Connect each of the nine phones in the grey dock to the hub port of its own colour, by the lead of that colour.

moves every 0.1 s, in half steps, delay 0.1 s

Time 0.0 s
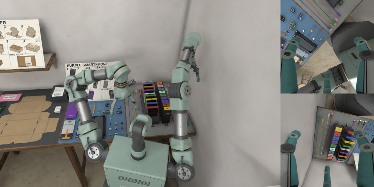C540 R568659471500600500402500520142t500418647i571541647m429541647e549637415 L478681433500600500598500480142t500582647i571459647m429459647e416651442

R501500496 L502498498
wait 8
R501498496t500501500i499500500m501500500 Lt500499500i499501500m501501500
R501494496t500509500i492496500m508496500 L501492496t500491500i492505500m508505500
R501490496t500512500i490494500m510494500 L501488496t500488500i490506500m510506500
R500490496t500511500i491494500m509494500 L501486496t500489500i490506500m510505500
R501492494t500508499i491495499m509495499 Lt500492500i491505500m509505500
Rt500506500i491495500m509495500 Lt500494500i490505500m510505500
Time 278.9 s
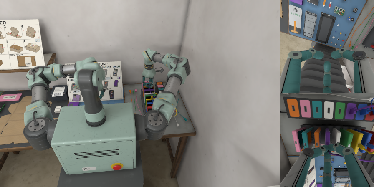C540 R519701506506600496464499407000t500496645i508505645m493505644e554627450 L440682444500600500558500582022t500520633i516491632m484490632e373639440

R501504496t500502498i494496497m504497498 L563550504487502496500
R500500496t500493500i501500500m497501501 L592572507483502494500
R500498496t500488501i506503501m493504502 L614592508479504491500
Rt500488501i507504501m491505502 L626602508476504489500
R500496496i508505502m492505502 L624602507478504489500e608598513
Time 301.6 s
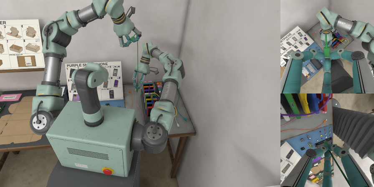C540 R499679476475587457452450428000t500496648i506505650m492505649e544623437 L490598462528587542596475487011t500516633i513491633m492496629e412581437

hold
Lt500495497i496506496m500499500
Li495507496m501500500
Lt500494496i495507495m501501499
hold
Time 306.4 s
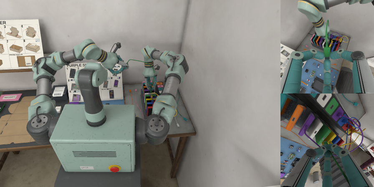C540 R521693489513595473533470410000t500496648i506505650m492505649e548621445 L480639465564566538573462443012t500516633i514491633m491495630e380629446

R496498497502454498500
hold
hold
hold
hold
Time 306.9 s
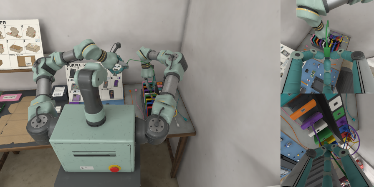C540 R520693489522595479557470423000t500496648i506505650m492505649e547619445 L480639465564566538573462443012t500516633i514491633m491495630e380629446

hold
R502506498504498501500
R502514498508498503500
R501520494508496503500
R501520492506498501500
R501516492
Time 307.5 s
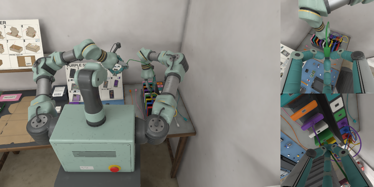C540 R521695489521596482558473423000t500496648i506505650m492505649e549619445 L480639465564566538573462443012t500516633i514491633m491495630e380629446

R499516494502500500500
R498514496
R496514497t500510494i486490491m512492492
R498512496t500511494i485489490m513491492
Rt500512494i483489490m514490491
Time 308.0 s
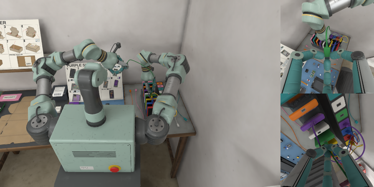C540 R520698489521596484559474423000t500497648i506505650m493506649e550621445 L480639465564566538573462443012t500516633i514491633m491495630e380629446

Rt500513493i483488489m516490490
hold
hold
hold
R500510496
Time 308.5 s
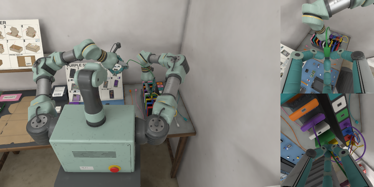C540 R520698489521596484559474423000t500497648i506505650m493506649e550621445 L480639465564566538573462443012t500516633i514491633m491495630e380629446

R500516496
R500520496
R500522496
hold
hold
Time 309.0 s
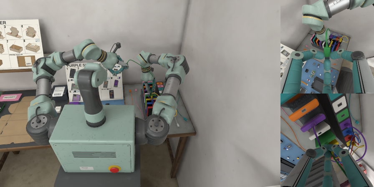C540 R520699489522596484558474423000t500497648i505506650m493506649e550622445 L480639465564566538573462443012t500516633i514491633m491495630e380629446

hold
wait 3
R499516494
R499510494
R500504496t500505496i489491492m509492493
R500498496t500494498i501497495m499498496
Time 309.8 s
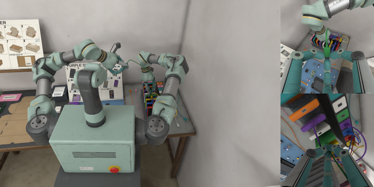C540 R520699489522596484558474423000t500497648i505506650m493507649e549622445 L480639465564566538573462443012t500516633i514491633m491495630e380630446

Rt500486499i509502497m493502498
R500496496t500486500i510504498m492503499
Ri509505499m492504500
R499490494502502500500i505503500m496502500
R500486496502512500500t500499500i501501500
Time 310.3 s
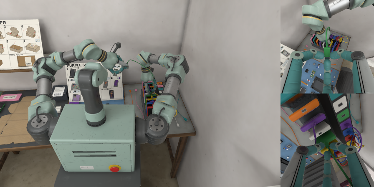C540 R520699489521596483559474423019t500483647i515509646m485509646e550622445 L480639465564566538573462443012t500516633i514491633m491495630e380629446

R500476498502526500500t500497500i502501501m497502501
R501460506502544500500t500497500
R500440516502556500500t500497500i502501500
R498420534502562500500
R494402545500556502500t500501500i500500499m500499500
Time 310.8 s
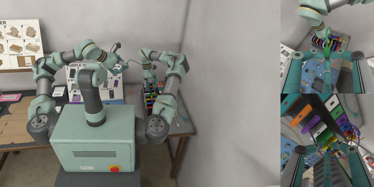C540 R520693490518596480540475412025t500479647i518510647m482511647e549620444 L480639465564566538573462443012t500516633i514491633m491495630e380629446

R484386536501532510500t500501500i499500500 L498496496
R470376518504502518500 L496494497502500498500
R456370487508468529500 L491490493504500498500
R447366464511442537500 L489484491505500495500
R441364449511424543500 L489482489505500493500
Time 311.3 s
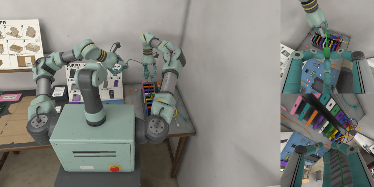C540 R515671495506598481533480408024t500480647i517510646m482510647e544611444 L480638465565566539573462443012t500516633i514491633m491495630e379629446

R438362441514416545500 L489478489505500491500
R436362442514414545500 L487480490505500491500
R436364442514412545500 L485480492505500491500
R436364443512412545500 L485482492505500493500
R436364443512412545500 L489484491503500494500
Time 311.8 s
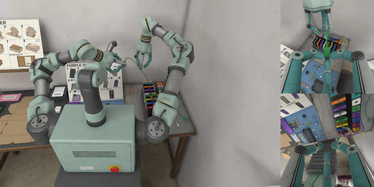C540 R503645485485598487580504440024t500480647i517510646m482510647e550599435 L477635464568561541571460441012t500516633i514491633m491495630e376630445

R436364443514412545500 L493488493
R434364442514412547500 L495492495
R434366442514412547500
R436370443512414545500
R443396451511424541500 Lt500495497i496506496
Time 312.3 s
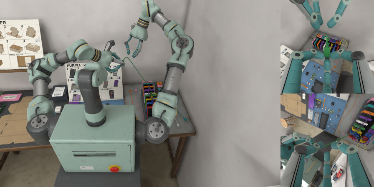C540 R490619475466592480594534494024t500480647i517510646m482510647e547591431 L476633463569559542570459441012t500516633i514491633m491495630e374631444

R453432460510436533500 Li495507495m501501499
R470488471507456523500 Lt500494496i494507495
R486532482 Lt500495497i496506496m500500501
R499552490 Lt500496497i497505497m499499501
R503548494 Li497506497
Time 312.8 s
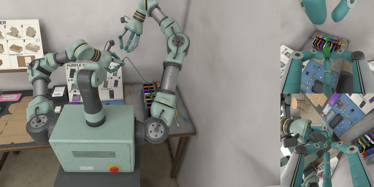C540 R483612468458586471583549528024t500480647i517510646m482510647e542589431 L476633463569559542570459441011t500516633i514491633m492495629e374631444

R503530496500498502500 Li496506496m500499500
Lt500495496i495507495m501501499
Li494507495
R497500494
Lt500495497i496506496m499500501
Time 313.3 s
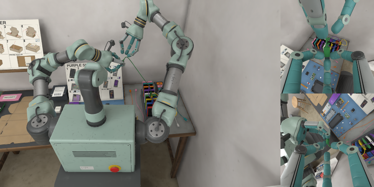C540 R483617468458586471582550529024t500480647i517510646m482510647e547593432 L476633463569559542570459441011t500516633i514491633m492496629e374631444

Lt500496498i497506497m498499502
hold
Li496506496m500499500
L501496496t500495497i495507495m501500499
L501496496i494507495m502501499
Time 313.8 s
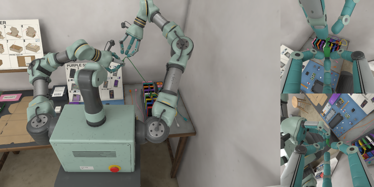C540 R483617468458586471582550529024t500480647i517510646m482510647e547593432 L476633463569559542570459441012t500516633i514491633m492495629e374631444

Li496506496m500500501
Lt500496497i497505497m498499501
hold
Li497506497m499499501
Lt500495497i495506496m501500500
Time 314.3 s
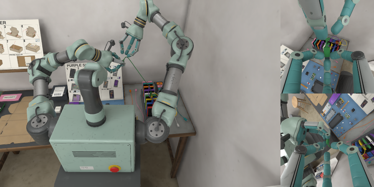C540 R483617468458586471582550529024t500480647i517510646m482510647e547593432 L476633463569559542570459441012t500516633i514491633m491495629e374630444

Li494507495m502501499
R497502494t500505500i496497500m505498500
R495510493498500502500
R493522489t500503500i498499500m503499500 Lt500496498i497506497m498499502
R490532485497500504500t500504499i495497498m505497498
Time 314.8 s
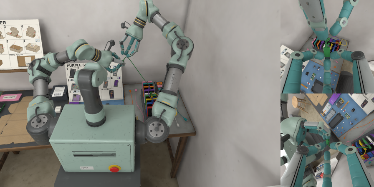C540 R483618468457586471582550528016t500484647i514508647m486508647e547593433 L476633463569559542570459441010t500516633i513491633m493496628e374630444

R488536483497498504500t500501500i499500500m501499500
R488534483497498506500t500503498i496498498m505497497 Lm499500500
R490524487t500499501i501500501m499500501 Lt500495497i496506496m500500499
R495514491 Lt500496497i497506497m499500500
Rt500499501m498501501 Li497505497m499499501
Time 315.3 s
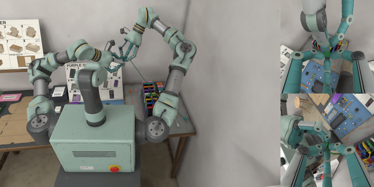C540 R481624466455584468580554528011t500486646i512507646m489506646e551598434 L476633463569559542570459441011t500516633i514491633m492495629e374630444

hold
Rt500506500m505498500
Rm504498500 Li496506496
Rt500505500m504498500 L500498498t500495497i495507496m501501500
Rt500506500m499500500 Li495507495m501501499
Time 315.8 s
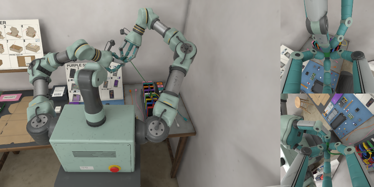C540 R481624466455583468579554528009t500490647i513507647m490506647e552599434 L476633463569559542570459441012t500516633i513491633m492495629e374630444

Rt500503498i496498498m505497497
Rt500505496i492496496m508495495
Li497507496m499499501
Rt500505498i493496497m507496497 Lt500496498i498506498m498499502
Rt500503499i496498498m504497498
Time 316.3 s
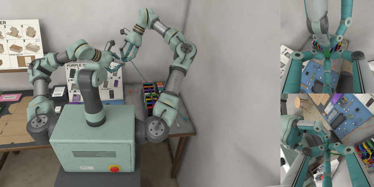C540 R481624466455583468580554528003t500493645i511505646m493504645e552599434 L476633463569559542570459441011t500516633i513491633m492495629e374630444

Li497507497m500500501
Ri496498498 Lt500495497i496508495m501501499
Li495508495m502501499
hold
Lt500497498i498504498m501500500
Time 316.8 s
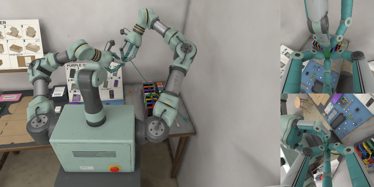C540 R481624466455583468580554528003t500493646i511506646m493504646e552599434 L476633463569559542570459441011t500516633i513491633m493496629e374630444

Lt500499500i500500501m499499501
Lt500502500i501499500m497499501
Lt500503500i503499500m496498501
Lt500504500i504498500m496498501
Lm497498500
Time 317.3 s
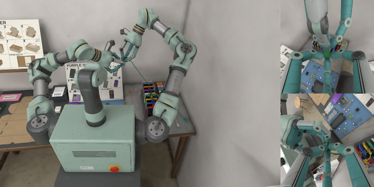C540 R481624466455583468580554528003t500493646i511506646m493504646e552599434 L476633463569559542570459441015t500518633i515490633m491495629e374630444

Li501499500m497498500
hold
hold
hold
hold
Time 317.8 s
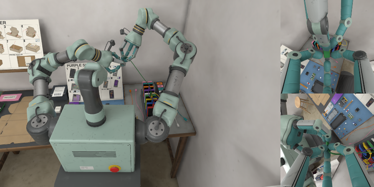C540 R481624466455583468580554528002t500493646i511506646m493504646e552599434 L476633463569559542570459441020t500520633i517488633m487493629e374630444

hold
R502494498 Lm501500500
R506486501i495498498m505497498 Li500501500m499499501
R515476508500502498500t500504498i494497497m506497497
R528468515498508496500i493497497m507496497 L498500496500498500500i500501499m497499502
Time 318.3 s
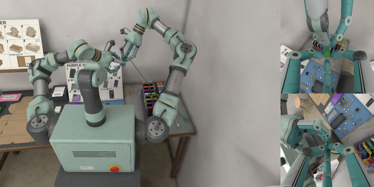C540 R481624466455583468579554528002t500493646i510506646m493504646e552599434 L476633463569559542570459441020t500520633i517489633m487492630e374630444

R543478523495524493500 L493510491494490501500i500501499m497499502
R558504529492544487500t500504498 L484526486485480506500
R573534533490564481500t500504498i494497497 L475544479473466509500i500501500
R581560534489578475500t500502499i496498498m503498498 L466560474464454515500m499499501
R585574536487586473500 L462570469458444517500t500499500
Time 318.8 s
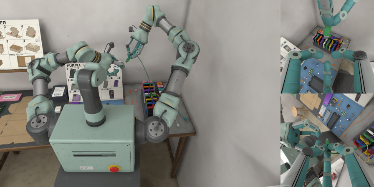C540 R491624472454586475587548506000t500494645i510505646m494504646e554597432 L474638461563564544577457453022t500520633i517490633m484491632e374629444

R585580536486590471500 L458578467454440518500
R583582538486592471500e552524479 L456580467454438518500
R581582538486592471500t500503499i495498498m504497498 L452580468452436518500
R581582538486592471500t500502499i496498498m503498498 L452580470452436518500
R581582538486592471500 L452580470452436520500
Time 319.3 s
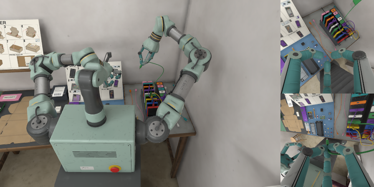C540 R507640480462592493581530450000t500494646i510505646m494504646e567603427 L465654456537583541591459501022t500519633i517490633m484491632e378625445

R581582538484594472500 L454582470452438520500e522528513
R581584538484594472500 L454582470452438520500
R582582540484594470500 L452582470452438518500
R580582540486592469500 L452582472452438518500
R580582540486592469500 L454578473456442518500
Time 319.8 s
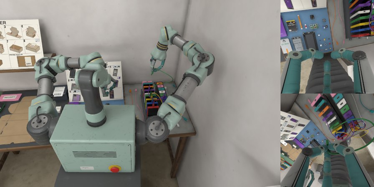C540 R524656488478598501540510409000t500494646i510505646m494504645e572607426 L456670450512597522585478549022t500519633i517490633m484491632e382630447

R580582540486592469500 L459568475460448515500
R577584539486590471500 L467552480469460512500
R575586537487584473500 L478532487481474508500
R560594529489570477500 L489516491
R543602521494550483500
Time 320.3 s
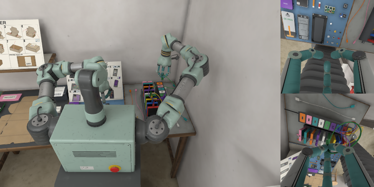C540 R540673497498600499483498402000t500494646i510505646m494504645e569612431 L449682446500600501567499574022t500519633i517490633m484491632e381639448

R526610511497530488500
R510614503
R504604500500506498500
R500586496
R498560496
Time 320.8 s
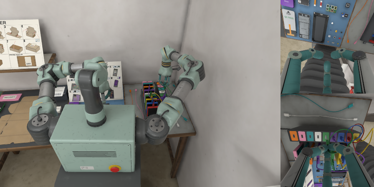C540 R545694499504600496465497406000t500494646i510505646m494504645e568623436 L449682445500600500566500575022t500519633i517490633m484491632e381639448

R498534496
hold
hold
R498500496
hold
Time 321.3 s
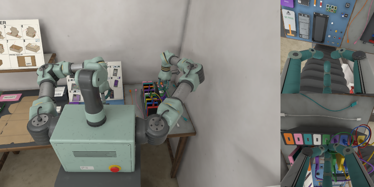C540 R545701499503600496465498406000t500494646i510505646m494504645e568628436 L449682445500600500566500575022t500519633i517490633m484491632e381639448

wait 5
R498494498 L496498497
hold
hold
R496496497
hold
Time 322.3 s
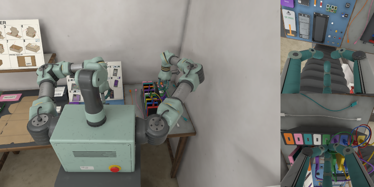C540 R545701499503600496465497406000t500494646i510505646m494504645e568628436 L448682445500600500567500575022t500519633i517490633m484491632e381639448

hold
hold
R502506500498504512500
R504514503495506523500
R504520503495506525500
R500520502496504519500
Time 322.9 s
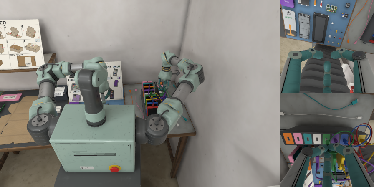C540 R545702499499600495464495407000t500494646i510505646m494504645e569629436 L448682445500600500567500575022t500519633i517490633m484491632e381639448

R496518499497502510500
R496514497
R496512497
R496512497
Rt500503499m504497498
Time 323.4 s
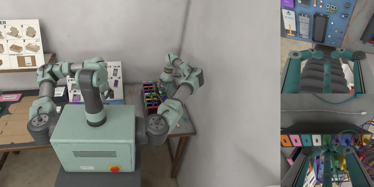C540 R545706500490599493463490408000t500494646i510505646m494504646e569633437 L448682445500600500567500575022t500519633i517490633m484491632e381639448

Rt500504498i495497497m505496497
Rt500505498i494496497m506495496
Ri493496496m507494495
Rt500506497i492495495m508494495
Rt500506497i491494495m509493494
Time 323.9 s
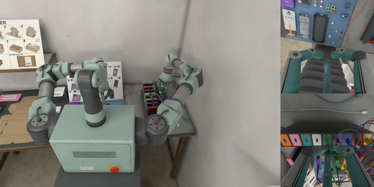C540 R544706500490599493463490408000t500495645i509506645m494505646e569634437 L448682445500600500567500575022t500519633i517490633m484491632e381639448

hold
R501502496
R501494496
R501490496
R500488496
Rt500505498i492496496m507494496
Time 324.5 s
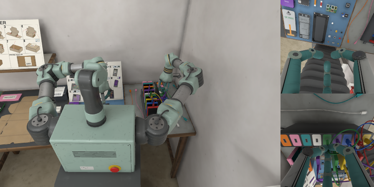C540 R544706500490599493463490408000t500495645i509505645m495505645e569633437 L448682445500600500566500575022t500519633i517490633m484491632e381639448

Rt500503499i495498498m504496498
Rt500502499i497498498m503497498
Ri496498498
hold
L498498498
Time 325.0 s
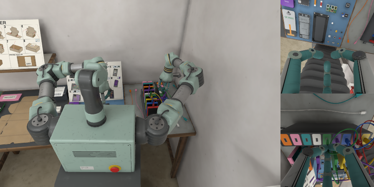C540 R544705500490599493463490408000t500494646i509505646m494505646e569633437 L448682445500600500567500575022t500519633i517490633m484491632e381639448

hold
R496496499
R496496500
R494498501
R496502499
R496508497
R498512496
